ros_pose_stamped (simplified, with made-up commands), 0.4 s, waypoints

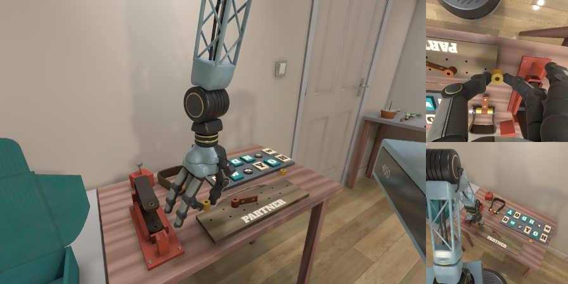R 541 -77 122, 3 3 -100, 54 84 4, 19, tips 0 -21 176, 30 100 174, 0 20 178, -30 101 173. Camera 335 353 497, 36 -85 -38, -92 -38 -2
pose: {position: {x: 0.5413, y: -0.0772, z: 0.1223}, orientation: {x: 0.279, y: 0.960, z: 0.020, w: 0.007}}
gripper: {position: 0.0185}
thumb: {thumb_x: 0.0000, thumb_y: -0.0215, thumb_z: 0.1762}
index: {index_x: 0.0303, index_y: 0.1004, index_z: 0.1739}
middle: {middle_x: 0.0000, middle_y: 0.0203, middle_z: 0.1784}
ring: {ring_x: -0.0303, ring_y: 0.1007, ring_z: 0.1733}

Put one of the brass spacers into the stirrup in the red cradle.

pose: {position: {x: 0.6105, y: -0.0033, z: 0.1113}, orientation: {x: 0.282, y: 0.959, z: 0.021, w: 0.008}}
gripper: {position: 0.0036}
thumb: {thumb_x: 0.0000, thumb_y: -0.0175, thumb_z: 0.1752}
index: {index_x: 0.0303, index_y: 0.1054, index_z: 0.1709}
middle: {middle_x: 0.0000, middle_y: 0.0143, middle_z: 0.1764}
ring: {ring_x: -0.0303, ring_y: 0.1057, ring_z: 0.1713}
